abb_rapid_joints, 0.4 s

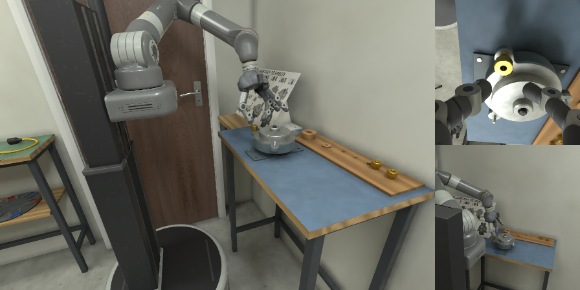R joints -74 61 -78 131 -100 -58 139, 467 5 122, 6 -25 -97, 98 21 1, 37, tips 0 -32 176, 30 122 159, 0 29 178, -30 119 162. Torso joints 863. Camera 176 -758 372, 15 90 -41, 98 -19 -7
MoveAbsJ [-74.1,60.6,-77.5,130.8,-99.7,-57.6,138.9], vmax, fine, tool0;
g_MoveTo 37.4;
Set_thumb [0.0,-31.5,175.9];
Set_index [30.3,122.3,158.8];
Set_middle [0.0,29.2,177.9];
Set_ring [-30.3,119.3,161.8];
Set_torso [863.3];

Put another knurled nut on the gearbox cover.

MoveAbsJ [-61.6,57.2,-75.2,128.8,-93.2,-50.1,100.4], vmax, fine, tool0;
g_MoveTo 38.6;
Set_thumb [0.0,-32.2,175.9];
Set_index [30.3,126.3,155.2];
Set_middle [0.0,30.2,177.8];
Set_ring [-30.3,124.6,157.5];
